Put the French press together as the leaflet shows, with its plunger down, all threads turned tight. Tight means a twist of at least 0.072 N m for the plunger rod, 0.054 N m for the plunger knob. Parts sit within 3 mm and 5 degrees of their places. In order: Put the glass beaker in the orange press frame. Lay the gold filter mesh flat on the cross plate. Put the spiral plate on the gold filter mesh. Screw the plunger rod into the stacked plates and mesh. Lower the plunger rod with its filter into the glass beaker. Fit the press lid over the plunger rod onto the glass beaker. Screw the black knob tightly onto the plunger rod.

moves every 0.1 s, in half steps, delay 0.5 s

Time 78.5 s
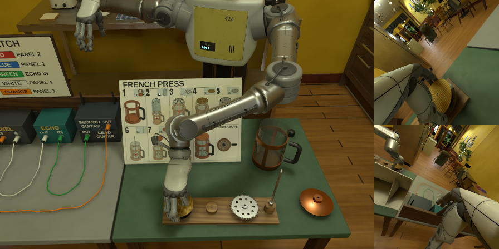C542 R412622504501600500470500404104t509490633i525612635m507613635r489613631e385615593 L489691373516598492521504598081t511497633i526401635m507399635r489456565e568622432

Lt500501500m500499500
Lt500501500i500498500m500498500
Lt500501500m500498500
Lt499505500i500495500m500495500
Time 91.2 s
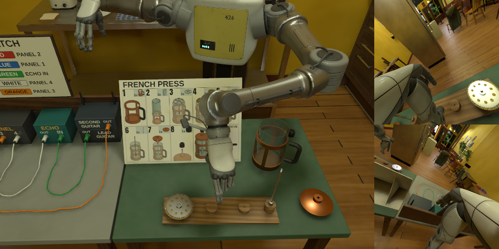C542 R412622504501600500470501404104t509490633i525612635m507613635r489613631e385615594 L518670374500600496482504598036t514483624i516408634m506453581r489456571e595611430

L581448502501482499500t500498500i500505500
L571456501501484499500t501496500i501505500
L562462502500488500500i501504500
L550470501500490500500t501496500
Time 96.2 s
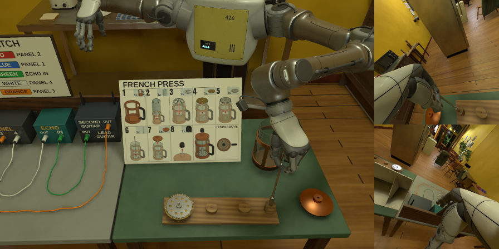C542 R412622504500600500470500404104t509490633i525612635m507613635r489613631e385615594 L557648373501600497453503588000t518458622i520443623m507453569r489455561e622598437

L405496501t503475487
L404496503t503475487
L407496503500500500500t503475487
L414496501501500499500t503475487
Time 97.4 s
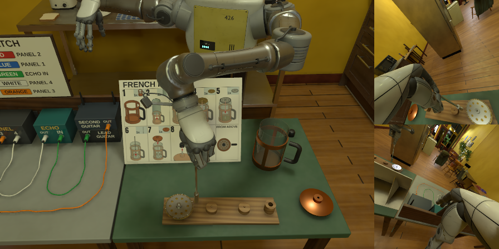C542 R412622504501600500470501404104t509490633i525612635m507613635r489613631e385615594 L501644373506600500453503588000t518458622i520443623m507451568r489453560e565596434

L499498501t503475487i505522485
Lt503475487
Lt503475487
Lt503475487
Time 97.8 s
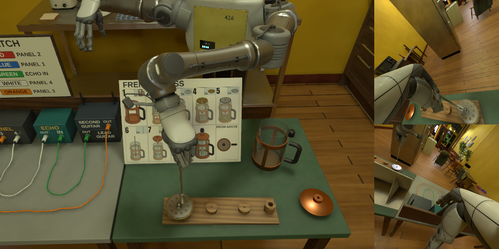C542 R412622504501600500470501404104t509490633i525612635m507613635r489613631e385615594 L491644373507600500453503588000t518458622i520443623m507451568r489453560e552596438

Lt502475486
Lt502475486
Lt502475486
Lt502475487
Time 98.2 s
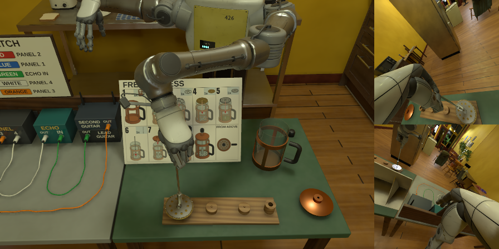C542 R412622504501600500470500404104t509490633i525612635m507613635r489613631e385615594 L490644373507600500453504588000t518458622i519443623m507451568r489453560e552596438

Lt502475486
L502498504t502475486
L498500506t502475486
L496502504t502475486
L497504503t502475486
L500504503t502475486
L503504503t502475486
L504504501t502475486
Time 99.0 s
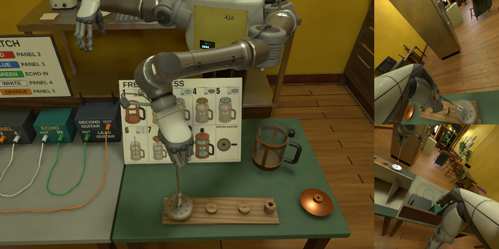C542 R412622504501600500470500404104t509490633i525612635m507613635r489613631e385615594 L490644373507600500453504588000t518458622i519443623m507451568r489453560e552596438

L504504501t502475486
L503504503t502475486
L503502503t502475486
L503500503t502475486
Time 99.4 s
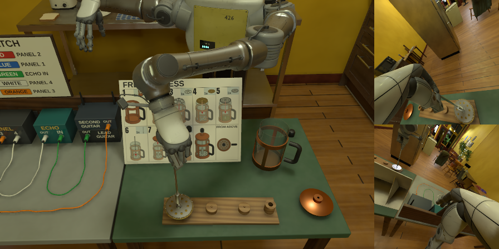C542 R412622504501600500470500404104t509490633i525612635m507613635r489613631e385615594 L488646373507600500453504588000t518458622i519443623m507451568r489453560e550596439

Lt502475486
Lt502474486
Lt502474486
L506498502t502475486
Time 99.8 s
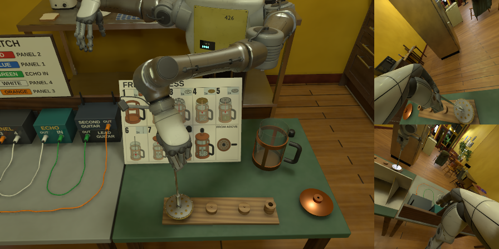C542 R412622504501600500470500404104t509490633i525612635m507613635r489613631e385615594 L488647373507600500453504588000t518458622i519443623m507451568r489453560e550597438

L513498501500500506500t502475486
L517500499502500510500t502474486e525514487
L514502499t502474486
L510504501500508503500t502474486
L503502503500540500500t502474486
L501502501500574500500t502475486
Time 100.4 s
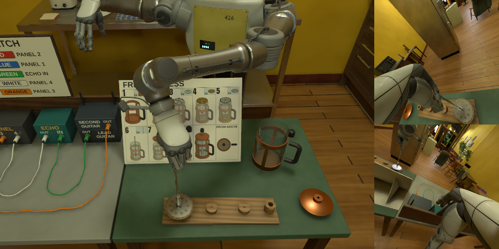C542 R412622504501600500470500404104t509490633i525612635m507613635r489613631e385615594 L489647373506600500453503588000t518458622i519443623m507451568r489453560e552597438

L506502500501592501500t502475486
L506500500501596501500t502475486
L503500500501596501500t502474487
L501498501500590503500t502474487i505522486
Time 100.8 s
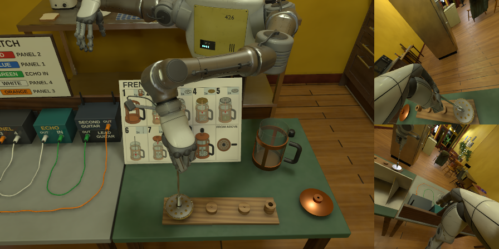C542 R412622504501600500470500404104t509490633i525612635m507613635r489613631e385615594 L490648373503600500463501593000t518458622i519443623m507451568r489453560e559599435

L501480501500560503500t502474487
L507460504t502475486
L521440519497504503500t502475486i505522485
L540432533496500502500t502475486e544476502
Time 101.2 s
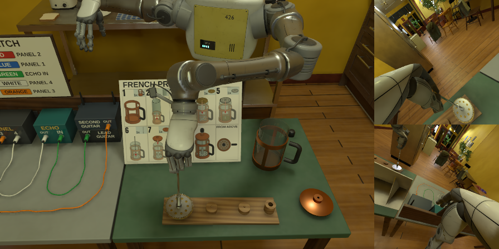C542 R412622504501600500470500404104t509490633i525612635m507613635r489613631e385615594 L490648373503600499521500598000t518458622i519443623m507451568r489453560e574601431

L559428542496500502500t502475486
L568428547496500502500t502475486
L571430550496500502500t502475486
L570432551494500500500t502475486
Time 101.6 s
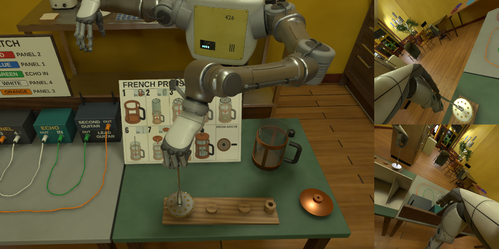C542 R412622504501600500470501404104t509490633i525612635m507613635r489613631e385615594 L491643373502600498553501585000t518458622i519442623m507451568r489453560e583604430

L570434554494500500500t502475486
L573438554496500502500t502475486
L578446556496500502500t502475486
L581456559496500502500t502475486
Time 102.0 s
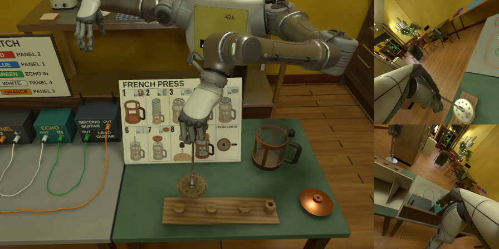C542 R412622504501600500470500404104t509490633i525612635m507613635r489613631e385615594 L503629382500600494553505585000t518458622i520442623m507451568r489453560e596598431

L586466560496500502500t502475486
L587474561497500503500t502475486
L586482563497500503500t502475486
L587486564497500503500t502475486
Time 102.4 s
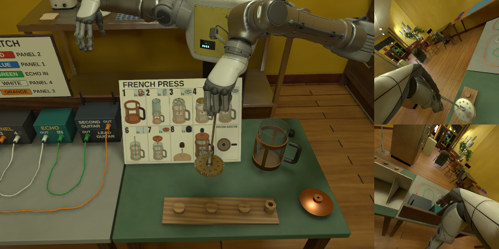C542 R412622504501600500470501404104t509490633i525612635m507613635r489613631e385615594 L519615394499599488553511584000t518458622i520442623m507451568r489453560e616590437

L587490564497500503500t502475486
L589492563497500503500t502475486
L586494560499500504500t502475486
L580496558499500504500t502475486
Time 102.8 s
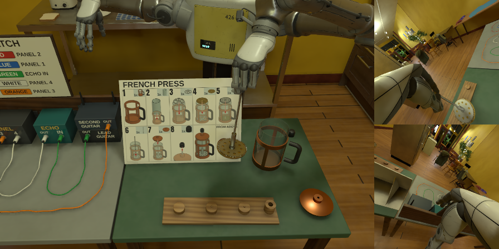C542 R412622504501600500470501404104t509490633i525612635m507613635r489613631e385615594 L534610405497599485553515584000t518458622i520442623m507451568r489453560e630588443

L571498552499500504500t502475486
L565498547499500504500t502475486
L555498541499500504500t502475486
L546498533t502475486
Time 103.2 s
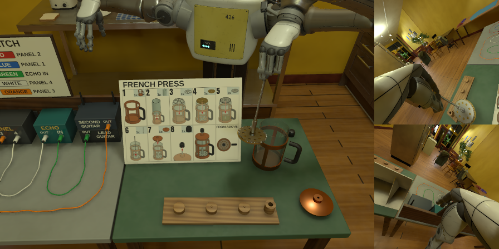C542 R412622504501600500470501404104t509490633i525612635m507613635r489613631e385615594 L554609419494598481552519583000t518458622i520442623m507451568r489453560e654586461

L534498525499500501500t502475486
L525498520t502475486
L516498512t502475486
L507496507501500501500t502475486
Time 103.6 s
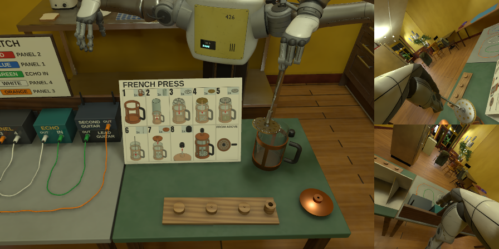C542 R412622504501600500470501404104t509490633i525612635m507613635r489613631e385615594 L566609428491597480552522583000t518458622i520442623m507451568r489453560e665585476

Lt502475486
L501498501t502475486
Lt502475486
Lt502475486
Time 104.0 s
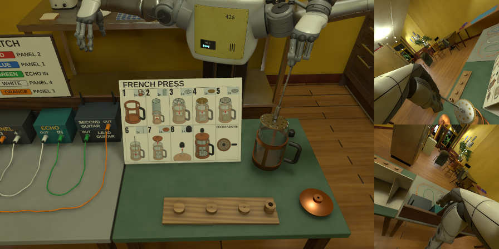C542 R412622504501600500470501404104t509490633i525612635m507613635r489613631e385615594 L572609432490597479551523583000t518458622i520442623m507451568r489453560e672582491

Lt502475486
Lt502475486
Lt502475486
Lt502475486
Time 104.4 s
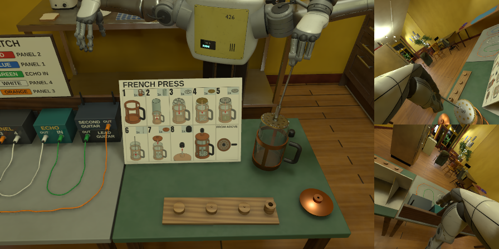C542 R412622504500600500470501404104t509490633i525612635m507613635r489613631e385615594 L573609432490597479551523583000t518458622i520442623m507451568r489453560e672582491

Lt502475486
Lt502474486
Lt502474486
Lt502475486
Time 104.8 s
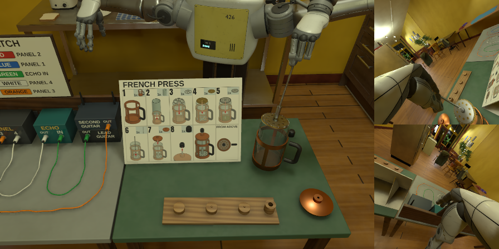C542 R412622504500600500470500404104t509490633i525612635m507613635r489613631e385615594 L573609432490597479551523583000t518458622i520442623m507451568r489453560e672582491

Lt502475486
L503502500t502475486
L504508498t502474486
L503510497t501474486
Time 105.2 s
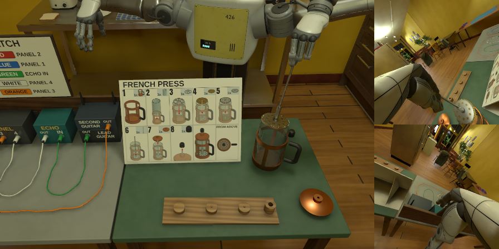C542 R412622504500600500470500404104t509490633i525612635m507613635r489613631e385615594 L573609432490597479551523583000t518458622i520442623m507451568r489453560e672582491

L501508499t501474486
L501508499t501474486
L503510500t501474486
L503508503t501474486
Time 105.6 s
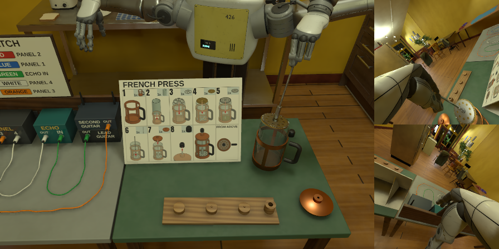C542 R412622504501600500470500404104t509490633i525612635m507613635r489613631e385615594 L573610432490597479551523583000t518458622i520442623m507451568r489453560e672582492

L502506504t501474486i505522486
L503506505t501474486
L505506507t501474486
L506504508t501474485
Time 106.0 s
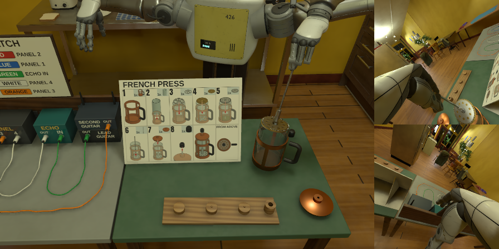C542 R412622504501600500470501404104t509490633i525612635m507613635r489613631e385615594 L573612431490597479551523583000t518458622i520442623m507451568r489453560e672582492

L506504508t501474485
L506506508t501474485
L503508505t501474486
L502510504t501474486
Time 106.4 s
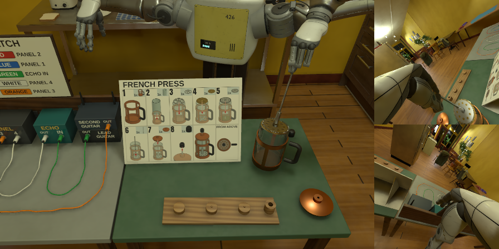C542 R412622504501600500470501404104t509490633i525612635m507613635r489613631e385615594 L573614432490597479551523583000t518458622i519442623m507451568r489453560e672582493

L502510504t501474485
L503508503t501474485
L503508503t501474485
L501508501t501474485
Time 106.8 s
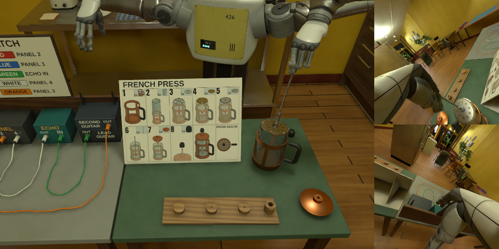C542 R412622504501600500470500404104t509490633i525612635m507613635r489613631e385615594 L574616433490597479551523583000t518458622i519442623m507451568r489453560e673581496

L500506503t501474485
Lt501474485
Lt501474485
Lt501474485
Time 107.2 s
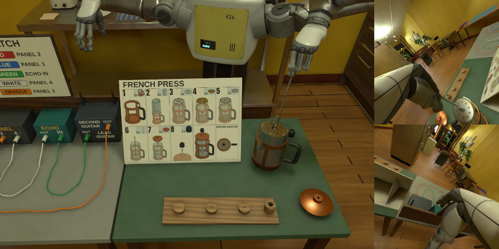C542 R412622504501600500470501404104t509490633i525612635m507613635r489613631e385615594 L574618433490597479551523583000t518458622i519442623m507451568r489453560e673581496

L500498500t501474485e498516490
L492512491505500494500t501474485e489524458
L486530480512500489500t501474485e478534425
L477540472518500486500t501474485e467534404
L477552469520500486500t501474485
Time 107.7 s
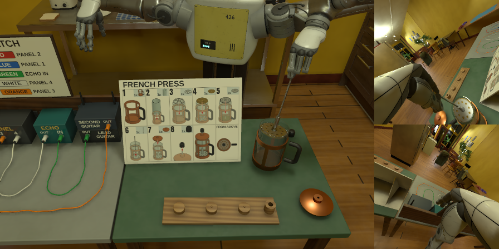C542 R412622504501600500470501404104t509490633i525612635m507613635r489613631e385615594 L574619433490597479551523583000t518458622i519442623m507451568r489453560e673581496

L479554476516500488500t501474485
L485558484512500489500t501474485
L493560493t501474485
L499560499t501474485
